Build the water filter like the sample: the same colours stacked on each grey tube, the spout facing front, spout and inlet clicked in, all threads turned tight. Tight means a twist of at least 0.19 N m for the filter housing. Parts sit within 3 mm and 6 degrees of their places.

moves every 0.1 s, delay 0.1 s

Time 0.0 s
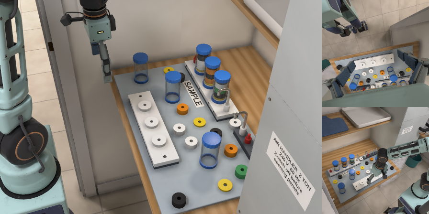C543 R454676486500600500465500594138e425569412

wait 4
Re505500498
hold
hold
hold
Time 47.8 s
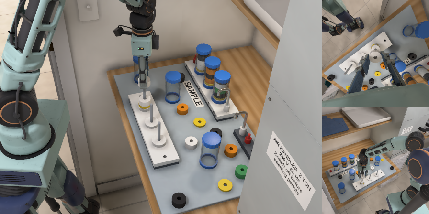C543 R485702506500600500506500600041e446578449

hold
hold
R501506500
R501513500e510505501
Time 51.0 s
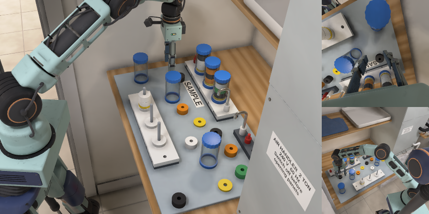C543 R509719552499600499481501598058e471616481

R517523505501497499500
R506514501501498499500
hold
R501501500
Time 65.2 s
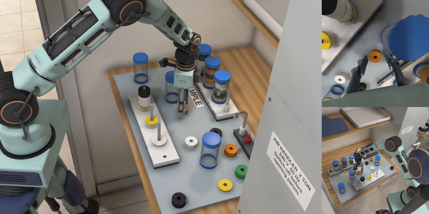C543 R519735509500600501520499598058e476606459

hold
hold
hold
R500499500
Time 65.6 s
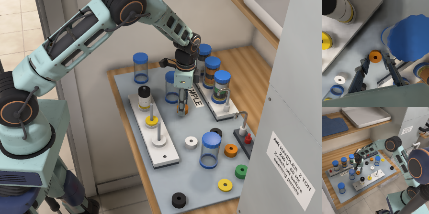C543 R519736509500600501520499598041e476606459

R500493500
R499486499500499500500
R494475493500498500500
R487467486500497500500
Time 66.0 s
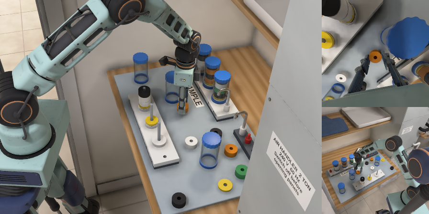C543 R519733509500600501519499598041e475604458

R479463481500497500500
R473464478499497501500
R471465477499496501500
R471466477499496501500
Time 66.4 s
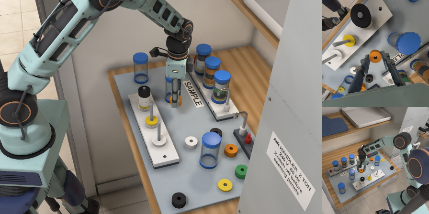C543 R511718501500600501515499599041e465591450

R470467476499496501500
R469469476499496501500
R472478478500496501500
R478488482500496501500
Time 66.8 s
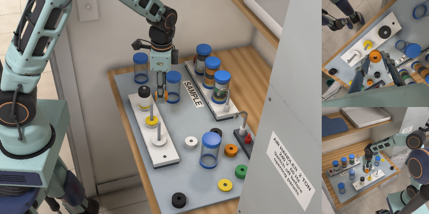C543 R498703490501600500509500600041e449578442

R487501490
R494510496499499501500
R499509499
R500503500e504502497
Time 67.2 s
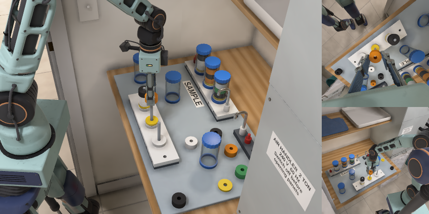C543 R491702485500600500505500600041e443575439

hold
hold
R500506500
R500513500
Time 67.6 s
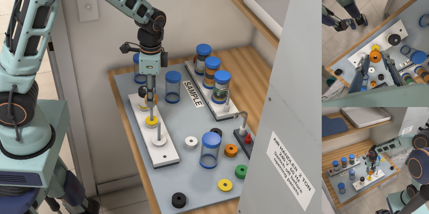C543 R491703485500600500505500600041e444575438

R500524500
R500534500
R500538500
R500535500
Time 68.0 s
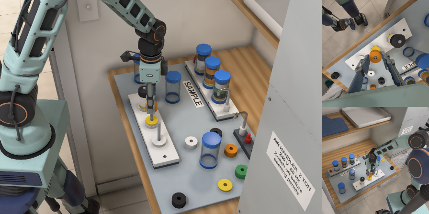C543 R491713485499600500505500600041e451579441

R500523500
R500510500
hold
hold
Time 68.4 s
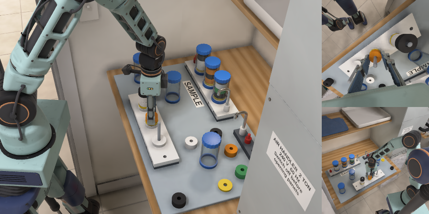C543 R491724485500600500505500600041e457583444

hold
R500500500500500500510
R500500500500500500508
hold
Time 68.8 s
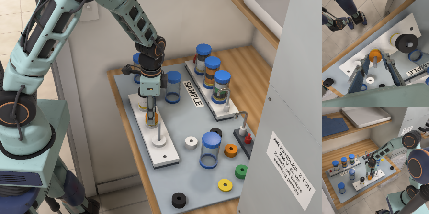C543 R491724485500600500505500600042e457583444

hold
R500499500500500500509
R501493500500499500500
R504485500500498500500
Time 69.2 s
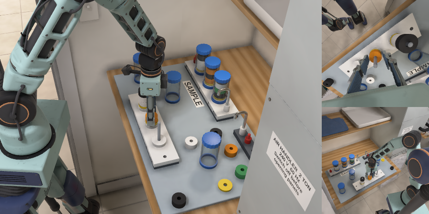C543 R491724485500600500505500600052e457583444

R518483499500495500500
R534486496500491500500
R546494494500489500500
R552502492500489500500
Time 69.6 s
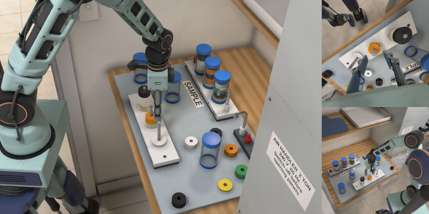C543 R499717485500600500497500600058e457583441

R554507491500489500500
R555508491500489500500
R554507491500489499500
R552508492500489499500e529530492
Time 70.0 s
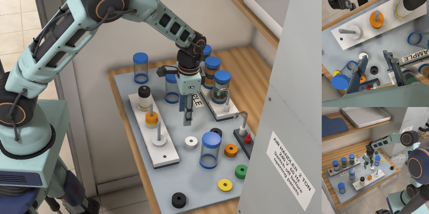C543 R522719481499600500480499598058e471593438

R550512492500489499500
R544517493500490499500
R527518495500493499500
R511517498500496499500
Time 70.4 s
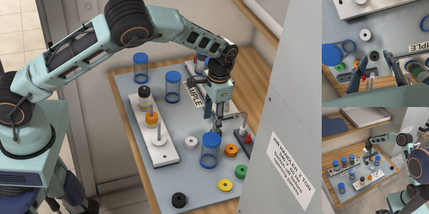C543 R544724478499600500465499594058e483607435

R502510500500498498500
hold
hold
hold
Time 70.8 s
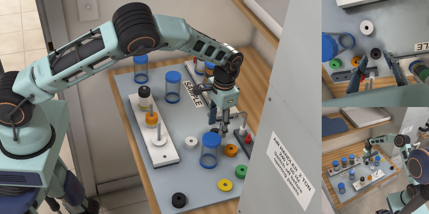C543 R546729478500600500461500592058e485611435

R500512501
R500522501
R500518501
R500507500
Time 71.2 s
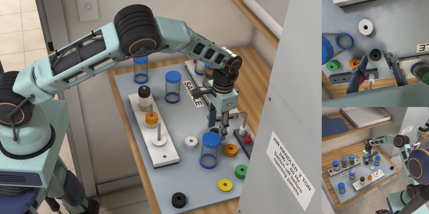C543 R546734478500600500461500592058e487613436

hold
hold
R500500500500500500479
R500500500
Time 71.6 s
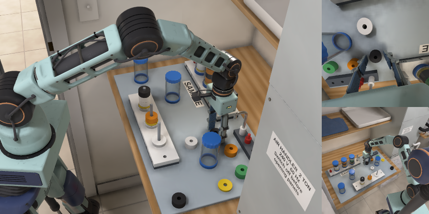C543 R546735478500600500461500592058e487614437

hold
hold
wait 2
R500499500
R500493500
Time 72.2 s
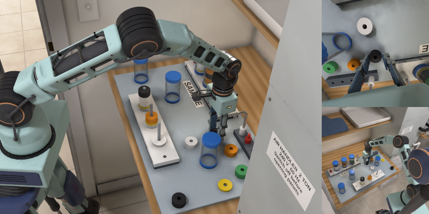C543 R546735478500600500461500592041e487614436

R498486501
R487476502
R474470504
R464468505
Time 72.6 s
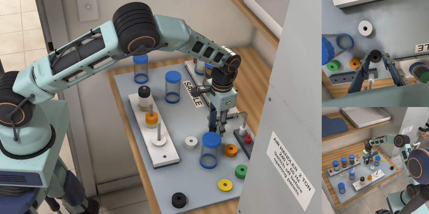C543 R544730478500600500461500592041e484610436

R458471506
R455473507e471468496
R454474506
R455475506
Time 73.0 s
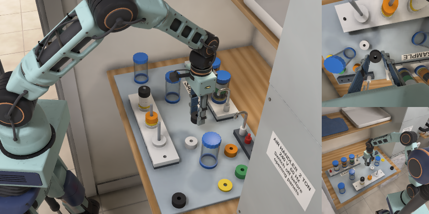C543 R527717481501600500461500592041e472594435

R455475507
R455475507
R454476507
R458482506
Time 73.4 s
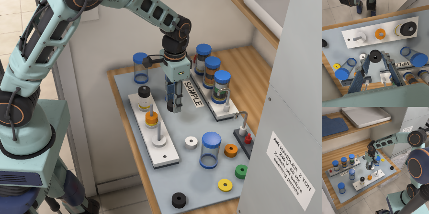C543 R507705483501600500461500592041e456581434

R465490506
R478501504
R490509502
R497509501
